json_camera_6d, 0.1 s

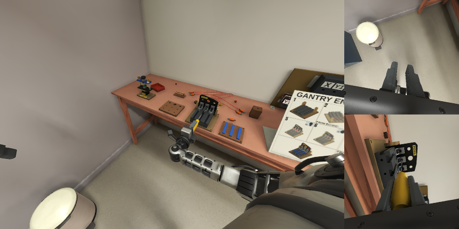R 127 60 654, 53 -55 65, -7 -79 -61, 25. L -370 88 245, -15 49 86, 91 -26 31, 18. Base. Camera 537, 0 -77 -64
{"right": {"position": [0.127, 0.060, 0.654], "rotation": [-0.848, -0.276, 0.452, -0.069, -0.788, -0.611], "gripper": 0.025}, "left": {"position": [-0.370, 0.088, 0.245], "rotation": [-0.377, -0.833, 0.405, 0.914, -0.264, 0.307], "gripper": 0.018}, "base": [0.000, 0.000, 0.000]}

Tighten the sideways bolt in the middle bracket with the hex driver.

{"right": {"position": [0.128, 0.059, 0.655], "rotation": [-0.767, -0.636, 0.087, 0.368, -0.547, -0.752], "gripper": 0.015}, "left": {"position": [-0.370, 0.088, 0.245], "rotation": [-0.377, -0.833, 0.405, 0.914, -0.264, 0.307], "gripper": 0.018}, "base": [0.000, 0.000, 0.000]}
